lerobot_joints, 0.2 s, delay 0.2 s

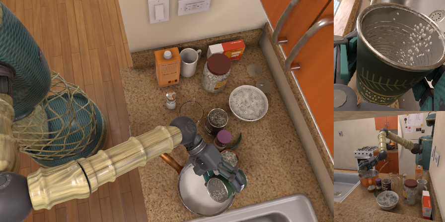R joints 151 54 13 103 48 71 -9, 786 -695 194, 46 -78 -42, -59 9 -80, 73. Torso joints 580. Camera 576 -757 1087, 8 36 -93, 97 -22 0
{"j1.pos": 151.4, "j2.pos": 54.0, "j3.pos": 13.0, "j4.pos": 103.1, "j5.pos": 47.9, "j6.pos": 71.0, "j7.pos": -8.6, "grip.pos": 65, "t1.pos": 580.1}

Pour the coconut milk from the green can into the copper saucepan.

{"j1.pos": 155.7, "j2.pos": 49.2, "j3.pos": 9.8, "j4.pos": 108.3, "j5.pos": 51.9, "j6.pos": 72.4, "j7.pos": -21.2, "grip.pos": 61, "t1.pos": 580.2}
